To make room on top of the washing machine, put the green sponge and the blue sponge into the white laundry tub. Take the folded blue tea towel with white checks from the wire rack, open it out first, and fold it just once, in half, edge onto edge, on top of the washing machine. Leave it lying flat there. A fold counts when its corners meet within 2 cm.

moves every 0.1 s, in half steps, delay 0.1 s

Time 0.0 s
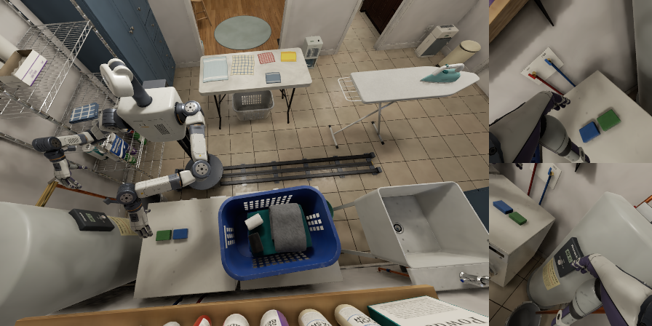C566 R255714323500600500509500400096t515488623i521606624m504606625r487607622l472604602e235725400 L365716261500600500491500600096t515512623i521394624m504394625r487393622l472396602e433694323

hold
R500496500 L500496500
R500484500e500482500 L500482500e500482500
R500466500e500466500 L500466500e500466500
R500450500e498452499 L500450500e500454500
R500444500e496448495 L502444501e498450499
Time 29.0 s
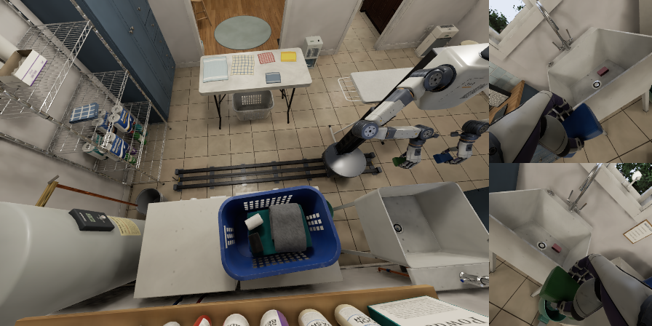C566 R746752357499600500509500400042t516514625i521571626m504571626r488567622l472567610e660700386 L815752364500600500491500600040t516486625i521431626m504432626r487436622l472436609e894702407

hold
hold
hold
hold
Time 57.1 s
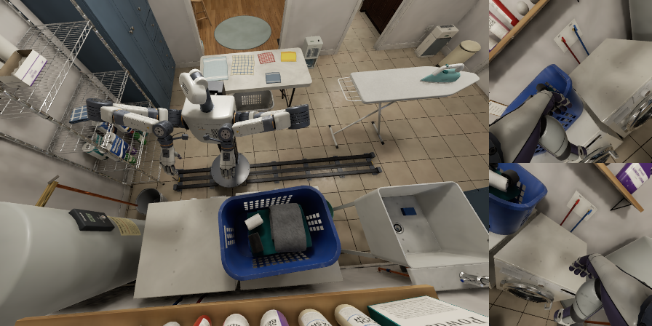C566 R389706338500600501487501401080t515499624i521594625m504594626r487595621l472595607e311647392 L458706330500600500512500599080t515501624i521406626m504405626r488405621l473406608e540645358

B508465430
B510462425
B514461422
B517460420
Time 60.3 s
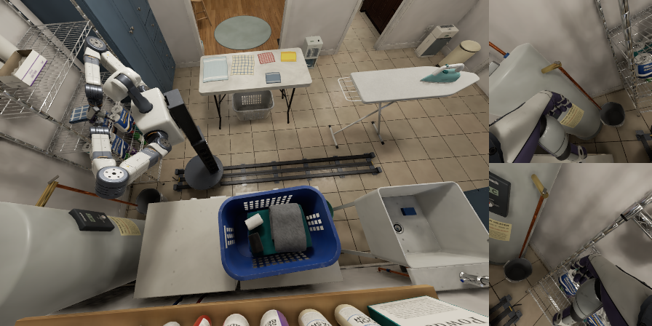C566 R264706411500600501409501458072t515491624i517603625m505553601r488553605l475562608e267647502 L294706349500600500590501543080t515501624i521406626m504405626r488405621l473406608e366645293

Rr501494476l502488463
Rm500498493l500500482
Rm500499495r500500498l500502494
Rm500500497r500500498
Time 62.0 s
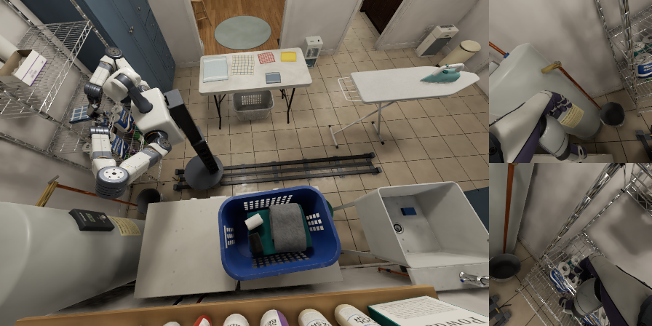C566 R238723434500600500407500463020t515522624i515571626m506543575r490540566l478539559e271682528 L294706349499600500590501543080t515501624i521406626m504405626r488405621l473406608e366644293

R420542565502506501500t500503500i500496500
R420538562501506503500t500502499i500496499m500500499
R421534560499506502500t500502500i500498500m501500500
R418530561500506500500t500503499i500497499m500500499
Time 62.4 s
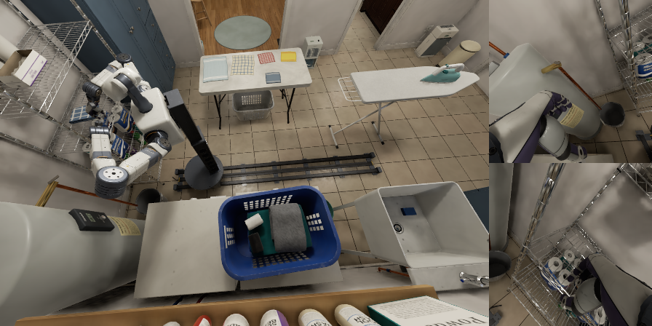C566 R222731447500600500406500467014t515526624i515566625m506543574r490540566l478539559e277693533 L294706349500600500590501543080t515501624i521406626m504405626r488405621l473406608e366644293

R415528562500508500500t501506499i501493499m500500498r500501498l500500499
R412524560501508503500t500501500i500499500m499500500r500501500l501500500
R410520559501508503500t500503500i500497500m500500499r500500499l501500500
R409516556500506500500t500497501i499504501m500500502r500500501l500500501
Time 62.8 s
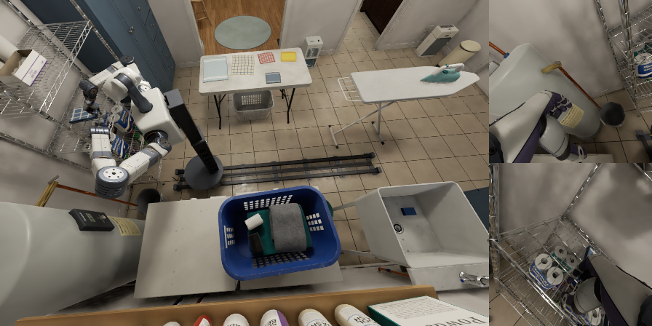C566 R205737460500600500404500472009t515530624i516563625m506543573r490541565l479539559e277694534 L294706349500600500590501543080t515501624i521406626m504405626r488405621l473406608e366644293

R410512554500508500500
R409512553501508503500
R414510552501506503500
R425510544500506500500
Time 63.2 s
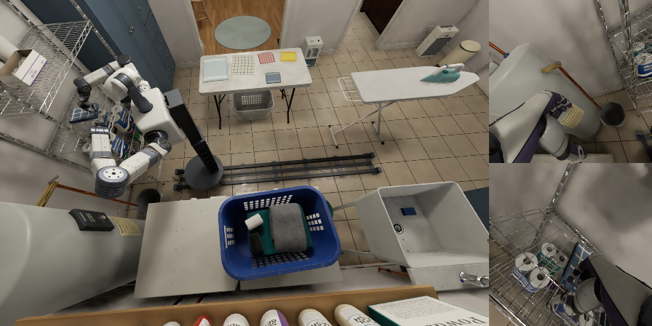C566 R186739471500600500403500477012t515528624i515566626m506543575r490541566l478539560e273692530 L294706349500600500590501543080t515501624i521406626m504405626r488405621l473406608e366644293

R444506532
R466504519
R483500509501502503500
hold
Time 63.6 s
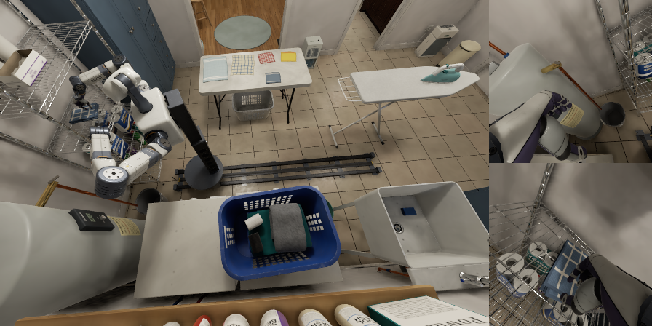C566 R176741477501600500402501479012t515528624i515566626m506543575r490541566l478539560e269690528 L294706349500600500590501543080t515501624i521406626m504405626r488405621l473406608e366644293

hold
hold
R493510489500498500500i500501500
R482520475500496500500
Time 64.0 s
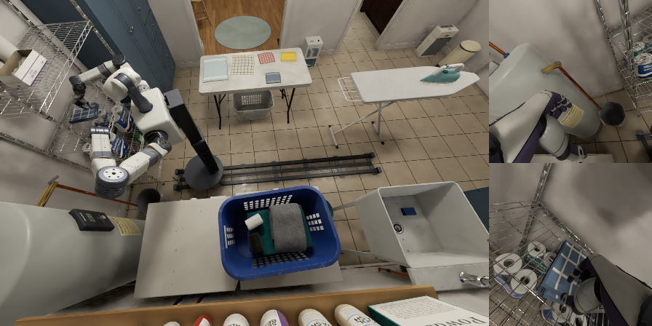C566 R176741477500600500402500480012t515528624i515566626m506543575r490541566l478539560e269690528 L294706349500600500590501543080t515501624i521406626m504405626r488405621l473406608e366644293

R475528467500496500500
R475532467500496500500
R482534475
R489530487
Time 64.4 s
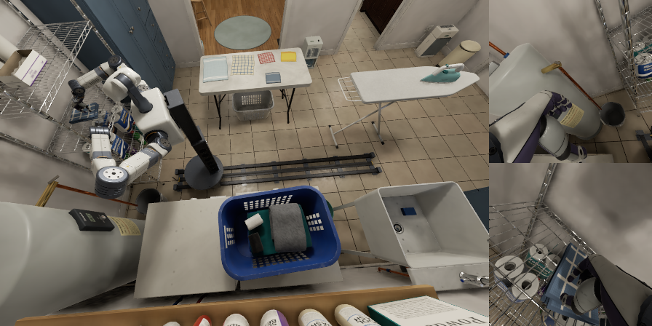C566 R171747471500600500403500476013t515527624i515567626m506543575r490541566l478539560e263688522 L294706349500600500590500543080t515501624i521406626m504405626r488405621l473406608e366644293

R496528495
R498528499
R500528500
R500526500e498512499
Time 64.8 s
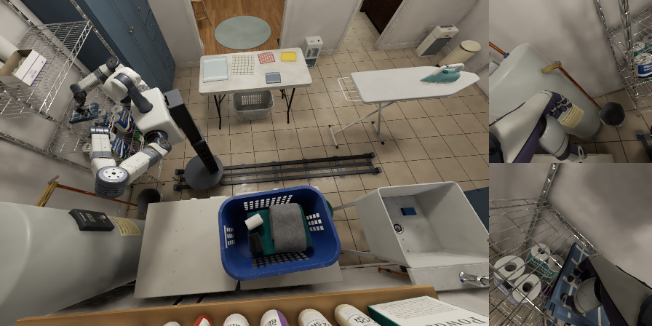C566 R170753470500600500403500476013t515527624i515567626m506543575r490541566l478539560e262689521 L294706349500600500590501543080t515501624i521406626m504405626r488405621l473406608e366644293

R500516500e501514503
Re502510504
Rt500499500
hold
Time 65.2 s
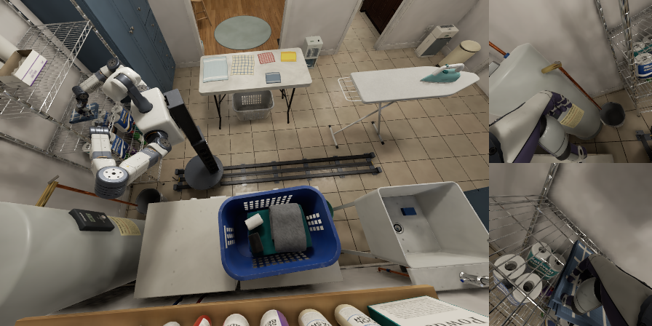C566 R170755470500600500403500476012t515528624i515566625m506543575r490541566l478539560e261691521 L294706349500600500590501543080t515501624i521406626m504405626r488405621l473406608e366644293

Ri499501500
Rt500504500i500495500
hold
Rt500505500i501495500
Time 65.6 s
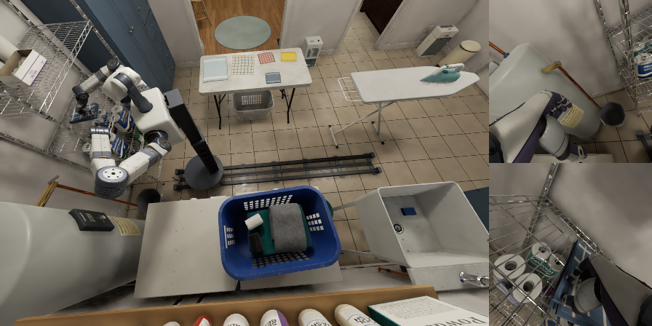C566 R170755470500600500403500476009t515529624i515564626m506543575r490541566l478539560e262691521 L294706349500600500590501543080t515501624i521406626m504405626r488405621l473406608e366644293

Rt500504500i501494500
Rt500505500i501494500
Ri500493500
Rt500505500i501492499
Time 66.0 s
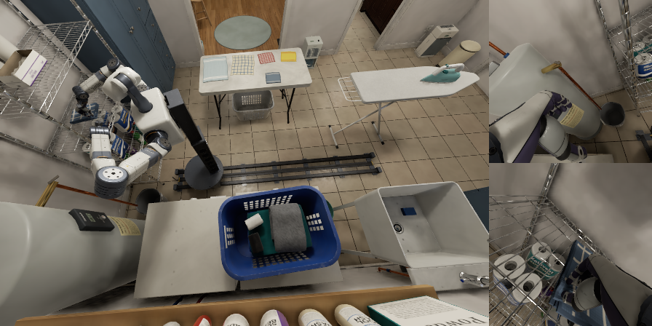C566 R170755470500600500403500476004t515532625i516560626m506543575r490541566l478539560e262691521 L294706349500600500590501543080t515501624i521406626m504405626r488405621l473406608e366644293

Rt500506500i501491499
Rt500507499i501491498
Rt500508499i501492498
Ri501496499
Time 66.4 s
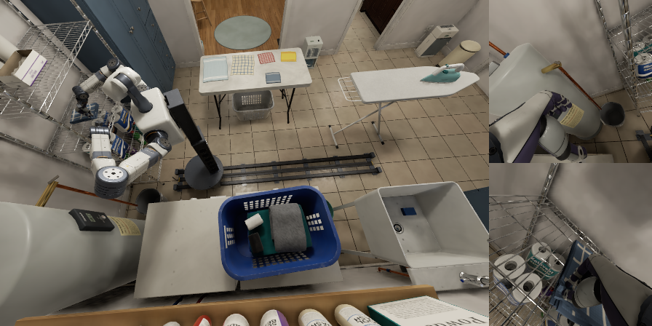C566 R170755470500600500403500476000t515536626i516554626m506543575r490541566l478539560e262691521 L294706349500600500590501543080t515501624i521406626m504405626r488405621l473406608e366644293

Rt501513496i502487496m500500498r500500499l501500499
Rt502524490i504475489m500500497r500500497l501500497
Rt503532485i506467483m500500497
Ri506469484m500500497r500500497l501500497
Rm500500497r500500497l501500498
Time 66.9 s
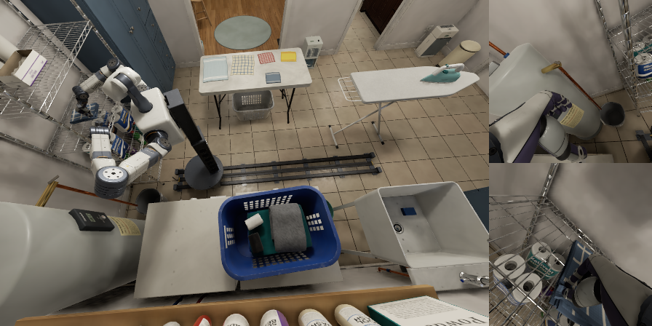C566 R170755470500600500403500476000t515537625i517552626m506544571r490540563l479539557e262691521 L294706349500600500590501543080t515501624i521406626m504405626r488405621l473406608e366644293

Rm500500497l500500498
Rm500500497r500500497l500500498
Rm500500497l500500498
R500502500m500500497r500501497l500501498
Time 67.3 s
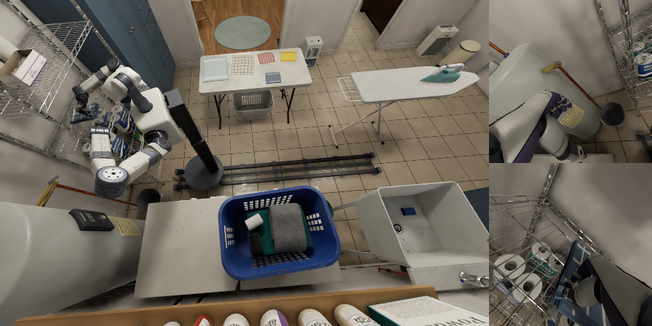C566 R170755470500600500403500476000t515537625i517552626m506544567r490540560l479539554e262691521 L294706349500600500590501543080t515501624i521406626m504405626r488405621l473406608e366644293

R500490500m500500497l500501498
R500478500m500500497r500501498
R500466500m500501498r500501498l500501499
R500460500l500501499
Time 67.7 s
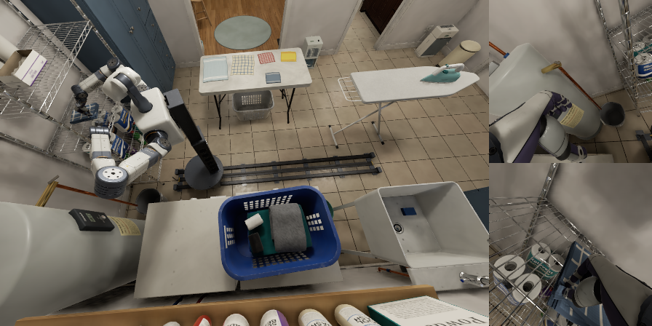C566 R170752470500600500403500476000t515537625i517552626m506544564r490541557l479540552e262691521 L294706349500600500590500543080t515501624i521406626m504405626r488405621l473406608e366644293

R500464500m500501499r499501499
R500472500r499501499
R500484500
hold
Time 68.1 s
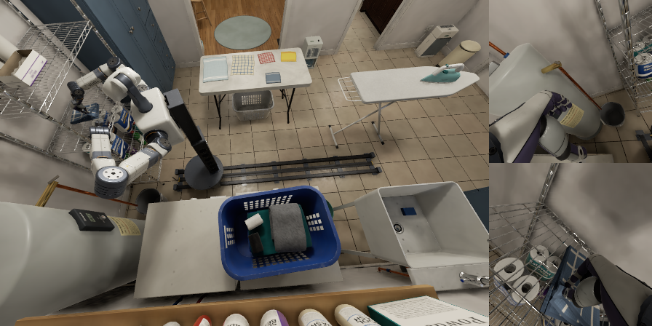C566 R170745470500600500403500476000t515537625i517552626m506545563r490542556l478541551e263690522 L294706349500600500590501543080t515501624i521406626m504405626r488405621l473406608e366644293

hold
hold
R505490499
R510478499
R513468498
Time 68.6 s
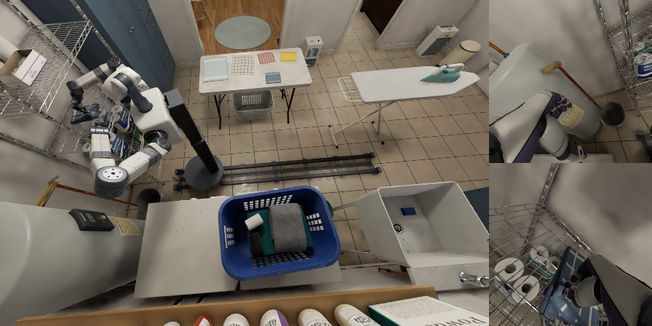C566 R171743470500600500403500476000t515537625i517552626m506545563r490543556l478541551e263690523 L294706349500600500590500543080t515501624i521406626m504405626r488405621l473406608e366644293

R514464499
R514468499
R510476499
R505488499
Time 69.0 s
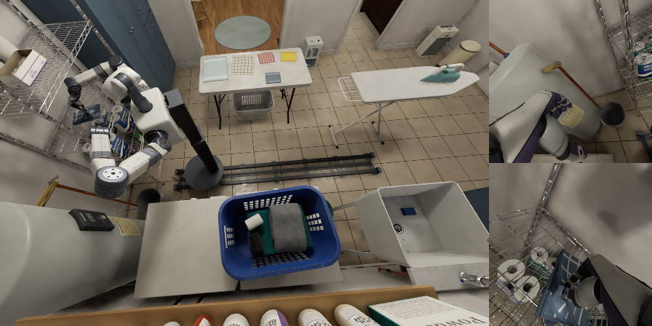C566 R174738470500600500403500477000t515537625i517552626m506545563r490543556l478541551e265689524 L294706349500600500590501543080t515501624i521406626m504405626r488405621l473406608e366644293

hold
R500500500
hold
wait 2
R493518500
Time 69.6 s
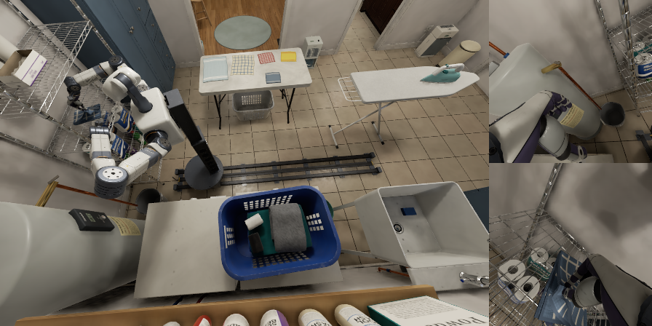C566 R174736469500600500403500476000t515537625i517552626m506545563r490543556l478541551e265689524 L294706349500600500590501543080t515501624i521406626m504405626r488405621l473406608e366644293

R485538503e490496489
R482552503
R483550502
R490550501
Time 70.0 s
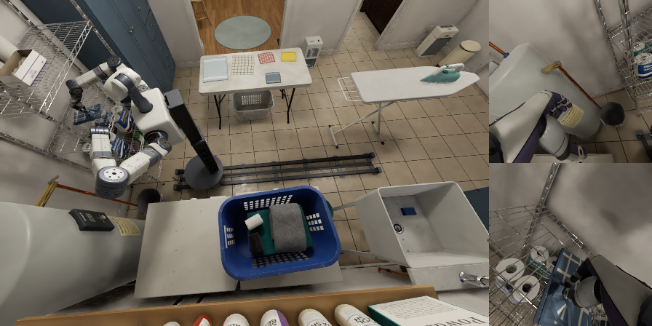C566 R171745470500600500403500476000t515537625i517552626m506545563r490543556l478541551e263689522 L294706349500600500590500543080t515501624i521406626m504405626r488405621l473406608e366645293

R496546500
R500540500
R500534500
R500522500
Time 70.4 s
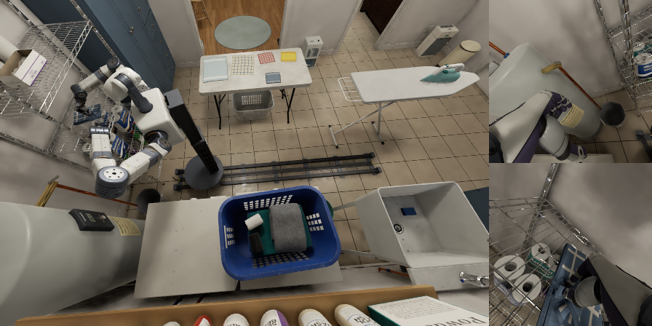C566 R170753470500600500403500476000t515537625i517552626m506545563r490543556l478541551e262691521 L294706349500600500590501543080t515501624i521406626m504405626r488405621l473406608e366645293

hold
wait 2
Rt503531486
Rt502522491i504479491m500499503r500500502l500500501
Rt500504497i500499498m500499506r500499503l500499503
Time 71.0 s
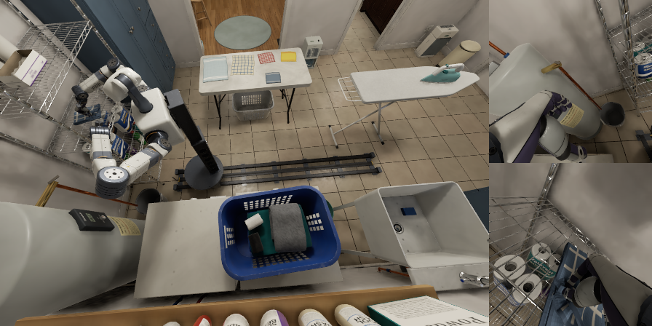C566 R170754470500600500403500476000t515537625i516552626m506545563r490543556l478541551e262691521 L294706349500600500590501543080t515501624i521406626m504405626r488405621l473406608e366645293

Rt500491499i499513499m500498508r500498508l501498507
Rt500489499i499516499m500499508r500499505
Rt500488500i499516499m500500505
Rt500490501i499511500r500500502l500500502
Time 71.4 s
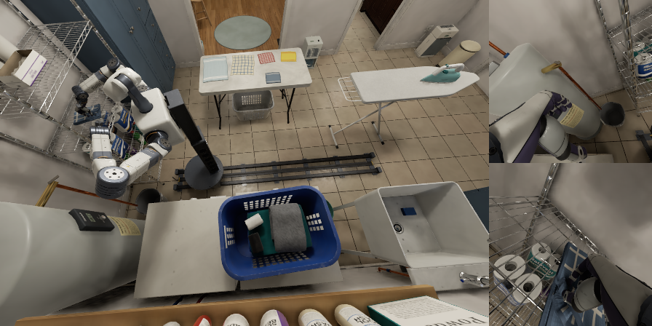C566 R170754470500600500403500476009t515529624i516565625m506543572r490541563l479539558e262691521 L294706349500600500590501543080t515501624i521406626m504405626r488405621l473406608e366645293

Ri499507500m500501501r500499503
Rt500500501i500505500
Rt501512498i501493499m500500499r501500500l501500500
Rt501522495i502482497m500500497r500500497l501500497
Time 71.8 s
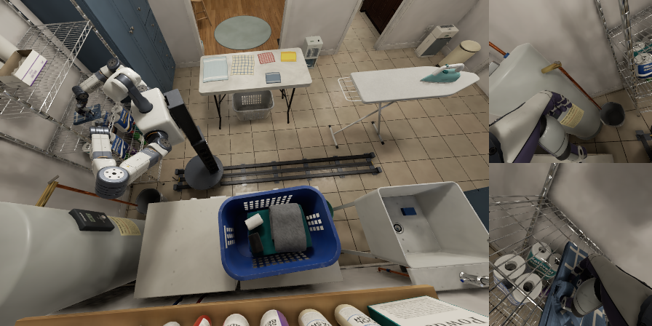C566 R170755470500600500403500476019t515525624i515573624m506544574r490540566l478539559e262691521 L294706349500600500590501543080t515501624i521406626m504405626r488405621l473406608e366645293

Rt502528490i503473492
Rt502519493i503481494m500500497r500500497
Rt501511496i501490497m500500497r500500497l501500498
Rt501506498i501495499m500500497l501501498
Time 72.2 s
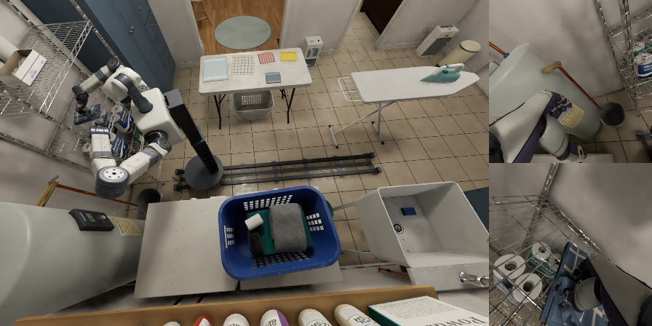C566 R170755470500600500403500476000t515538622i516561623m506544571r490540562l479539556e262691521 L294706349500600500590501543080t515501624i521406626m504405626r488405621l473406608e366645293

Rt500503500i500497500m500500497r500500497l500501498
Rt500501500i500499500m500500497l500500498
Rt500500501i500500501m500500497r500501498l500500498
R500500500m500501499l500501499
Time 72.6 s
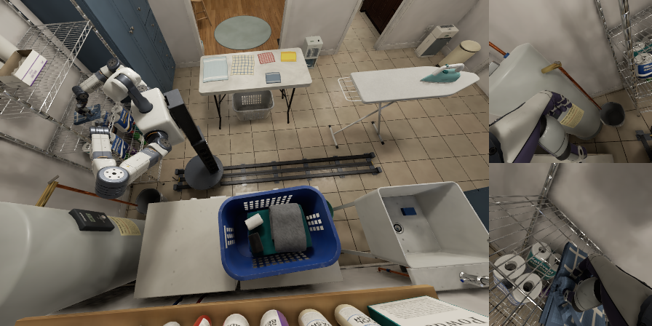C566 R170755470500600500403500476002t515536623i516563624m507544566r490540559l479540553e262691521 L294706349500600500590501543080t515501624i521406626m504405626r488405621l473406608e366645293

R500486500t500499500i499501500m500500501r499502500l500501501
R500470500i499500500m500500503r500501502l500500502
R500464500m500500504r500500503l500499503
R500466500r500499503
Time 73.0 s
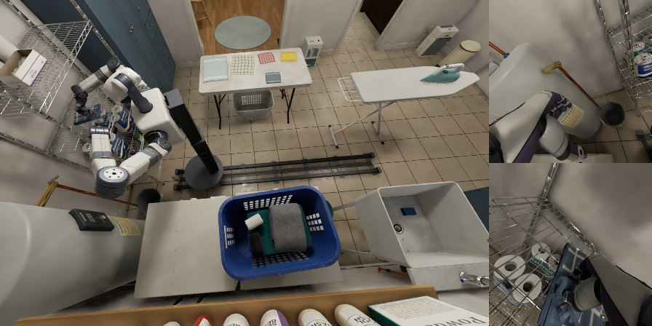C566 R170752470500600500403500476005t515535623i515565625m507544567r490542559l478541554e262691522 L294706349500600500590500543080t515501624i521406626m504405626r488405621l473406608e366645293

R500478500t500500501i500499500m500500503r500499503l501499502
Rm500500503l501499502
Ri500499500r500500502
Ri500499500l500500501
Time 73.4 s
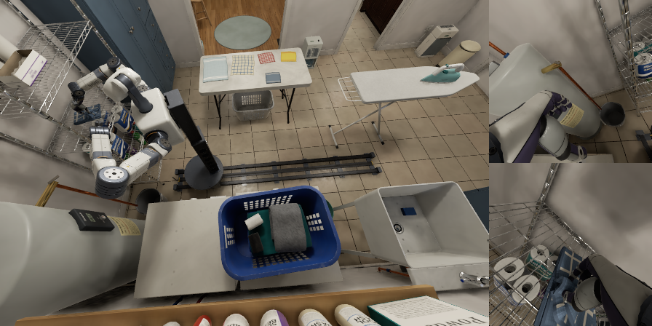C566 R170747470500600500403500476006t515534624i515565625m507544571r490540563l479539557e262690522 L294706349500600500590501543080t515501624i521406626m504405626r488405621l473406608e366645293

Rm500500501
Rr500500501l500500501
Rt500499500i500501500
Rt500493500i500505500m499500501r500500501
Rt500486500i500509500m499500502r500500501l500500501
Rt500486500i500509500r500500501
Rt500490500m500500501
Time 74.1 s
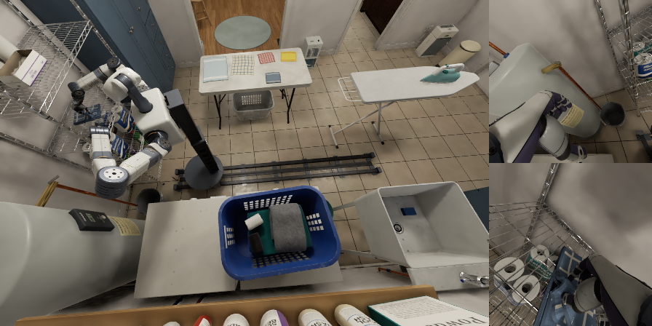C566 R170747470500600500403500476019t515524625i515572625m506544574r490540565l479539559e262690522 L294706349500600500590501543080t515501624i521406626m504405626r488405621l473406608e366645293

hold
hold
hold
hold
hold
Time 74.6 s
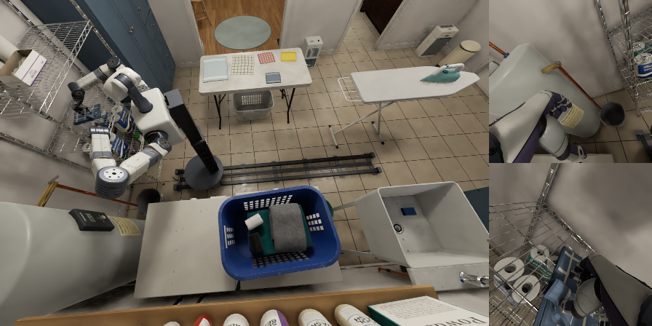C566 R170747470500600500403500476028t515517625i515576625m506544574r490540566l478539559e262690522 L294706349500600500590501543080t515501624i521406626m504405626r488405621l473406608e366645293

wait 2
R500496500
R500488500
R500482500
R500482500
R500486500
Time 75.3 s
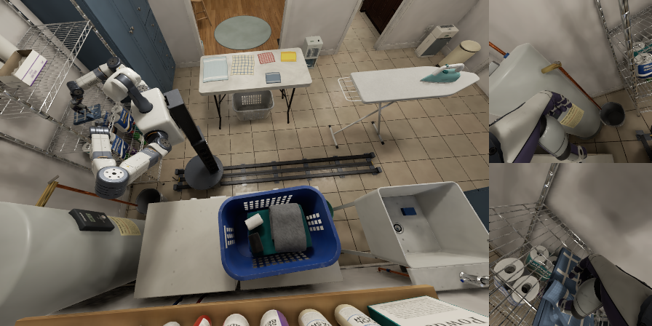C566 R170745470500600500403500476028t515517625i515576625m506544574r490540566l478539559e262690522 L294706349500600500590501543080t515501624i521406626m504405626r488405621l473406608e366645293

hold
hold
hold
R502500489500504500500t500507500i500495500
R502502480500510500500
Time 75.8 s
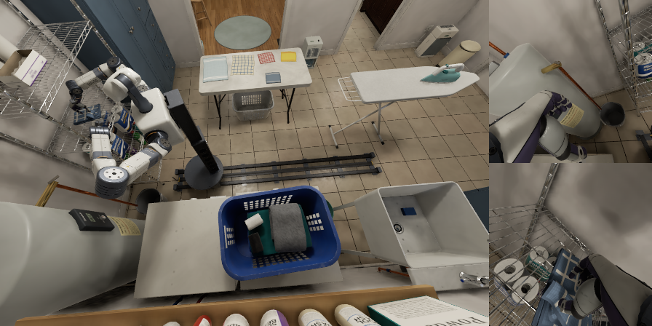C566 R170744470500600500403500477027t515517625i515576625m506544574r490540566l478539559e262689522 L294706349500600500590501543080t515501624i521406626m504405626r488405621l473406608e366645293

R504502474500512500500t500506500i500495500e489486487
R503502479500512500500t500503499
R501500487t501510498i501490498m500500498r500500499l501500499
Rt500503499i500496499m500500501r500500501l501500500
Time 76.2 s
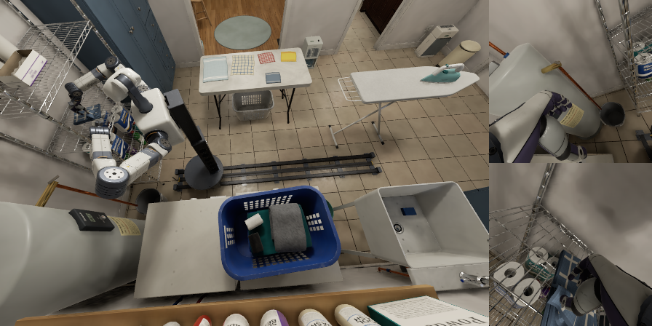C566 R171744465500600500401500484017t515525624i515570625m506544574r490540566l478539559e261687520 L294706349500600500590500543080t515501624i521406626m504405626r488405621l473406608e366645293

Rt501507498i501492498m500500498r500500499l500500499
Rt499496501i499503501m500500501r500500501l500500501
hold
R500504500
